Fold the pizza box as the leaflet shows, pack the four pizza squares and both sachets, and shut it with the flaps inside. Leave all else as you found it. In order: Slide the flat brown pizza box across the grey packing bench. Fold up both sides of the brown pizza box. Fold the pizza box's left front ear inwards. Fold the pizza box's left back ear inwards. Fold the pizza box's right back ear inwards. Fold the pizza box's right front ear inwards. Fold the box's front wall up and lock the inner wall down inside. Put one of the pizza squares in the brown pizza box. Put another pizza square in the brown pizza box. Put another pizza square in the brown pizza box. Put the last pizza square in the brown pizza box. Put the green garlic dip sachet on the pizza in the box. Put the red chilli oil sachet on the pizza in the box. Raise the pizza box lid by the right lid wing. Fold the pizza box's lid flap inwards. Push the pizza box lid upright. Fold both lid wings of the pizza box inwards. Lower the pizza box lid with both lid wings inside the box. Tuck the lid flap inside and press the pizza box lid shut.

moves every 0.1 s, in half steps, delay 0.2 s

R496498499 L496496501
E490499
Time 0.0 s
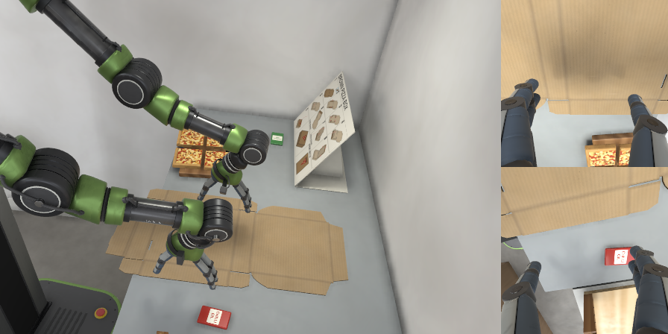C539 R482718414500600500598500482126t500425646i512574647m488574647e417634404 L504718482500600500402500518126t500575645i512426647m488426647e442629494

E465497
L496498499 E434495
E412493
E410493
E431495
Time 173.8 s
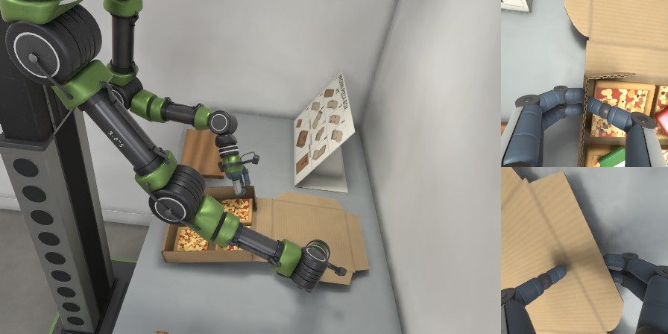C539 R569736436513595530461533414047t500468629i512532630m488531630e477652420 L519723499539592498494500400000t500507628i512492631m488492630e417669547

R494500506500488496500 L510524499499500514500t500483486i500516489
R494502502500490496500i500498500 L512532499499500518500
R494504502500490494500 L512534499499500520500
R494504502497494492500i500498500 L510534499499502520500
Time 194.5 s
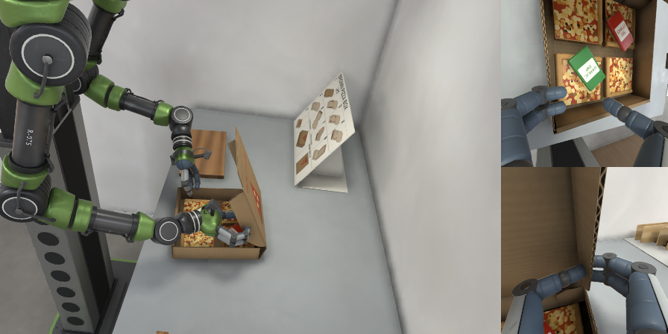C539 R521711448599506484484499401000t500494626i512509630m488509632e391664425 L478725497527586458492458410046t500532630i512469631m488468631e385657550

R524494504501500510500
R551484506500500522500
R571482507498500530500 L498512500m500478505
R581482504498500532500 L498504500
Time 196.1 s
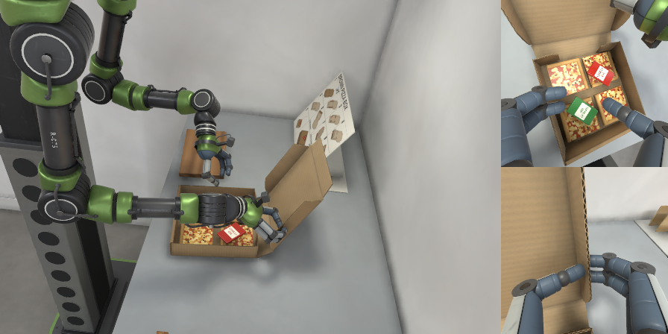C539 R547711450588545484486491401000t500493627i512509631m488508629e411669430 L506702491543585471457491410046t500532630i512469631m488468631e411668549

L640400472543540455500
L638400472543540455500
L634402472543538457500
L626406473541536459500
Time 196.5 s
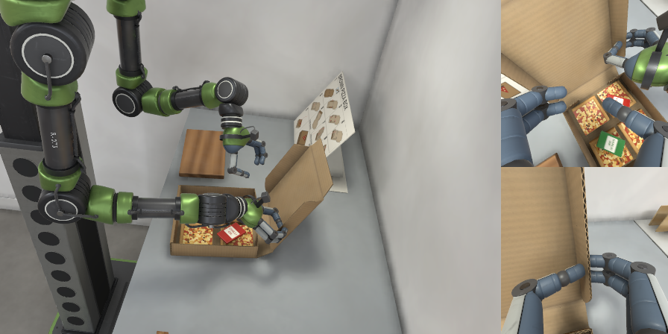C539 R547712450588545484486491401000t500493627i512509631m488508629e411669430 L530686487558578479440524423046t500532630i512469631m488469631e436670540

L611418478535532463500
L591432481528528470500
L559454488518518479500
L532474494
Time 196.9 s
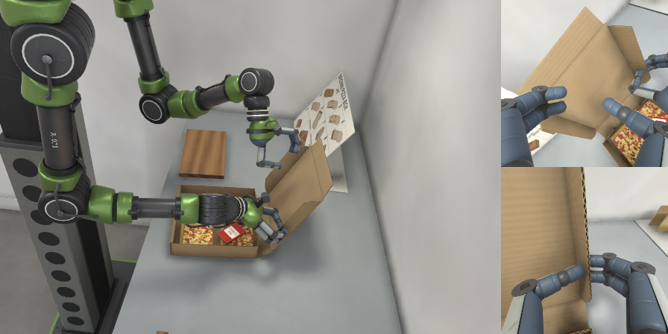C539 R547712449588545484486491401000t500493627i512509631m488508629e411669430 L550672483571568482436553444046t500532630i512469631m488469631e455667532

hold
L500496500502502498500
Rt500505497m500494497 L498498500
hold
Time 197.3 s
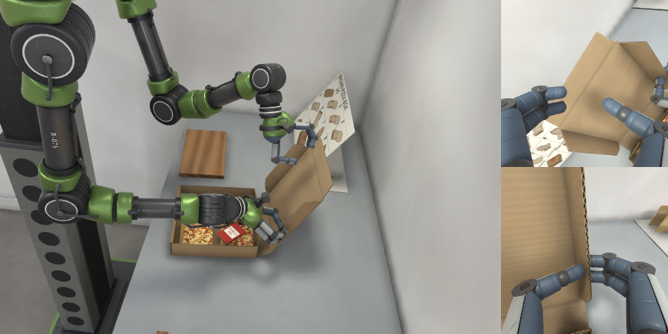C539 R547712449588545484486491401000t500493627i512509631m488508630e411669430 L556667482575564482436560452046t500532630i512469631m488469631e458665530

hold
L528506504501502508500
L557516508503504516500
L583522510504506524500
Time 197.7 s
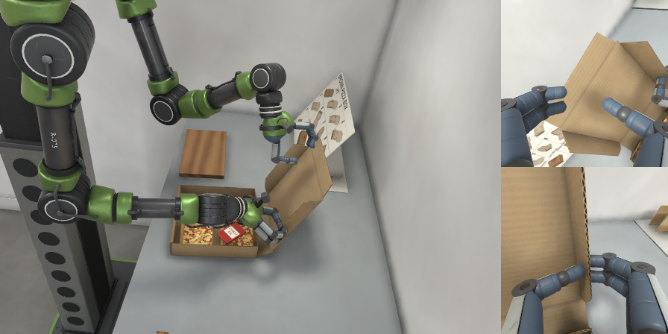C539 R547712449588545484486491401000t500493627i512509630m488509630e411669430 L556667482574564481436560452046t500532630i512469631m488469631e459665530

L587526512504508526500
L571526509507508520500
L549528508509508513500
L519532507515510507500
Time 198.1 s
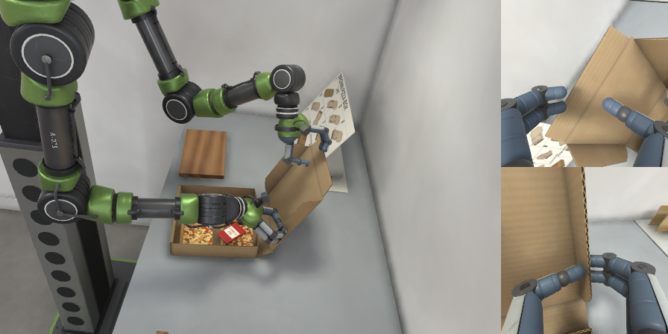C539 R547712449588545484486491401000t500493627i512509631m488509630e411669430 L569671483566573480428553456046t500532630i512469631m488469631e474659527

L496536506518510503500
L482538505524510494500
L476536506529508488500
L476526506530506478500
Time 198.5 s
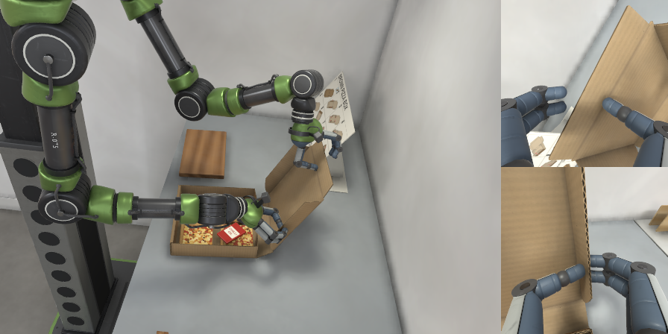C539 R547712449588545484486491401000t500493627i512509631m488509630e411669430 L572677484561577483423553464046t500532630i512469631m488469631e476658526

L478512506530504470500
L482502505529502462500
L484498505527502456500
L484498505525504454500
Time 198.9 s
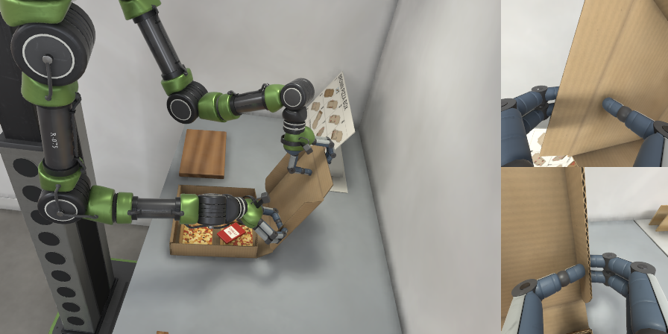C539 R547712449588545484486491401000t500493627i512509631m488509630e411669430 L569681485570571493430567476046t500532630i512469631m488469631e468661526

Ri500495497 L484500507525504454500
L484500507523504454500m500501499
L484502507523504452500
L484504507518504451500
